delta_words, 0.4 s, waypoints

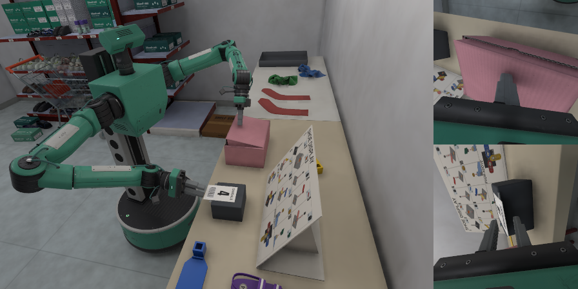R -118 665 696, 94 24 -22, -24 97 4, 28. L 57 597 1067, -11 90 -41, 24 43 87, 0. Base. Camera 1524, -5 55 83, 100 9 0

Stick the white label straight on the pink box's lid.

R right 17 down 4 near 4 tipaway 0 close 28 L left 3 down 32 away 1 tipaway 0 B500500500
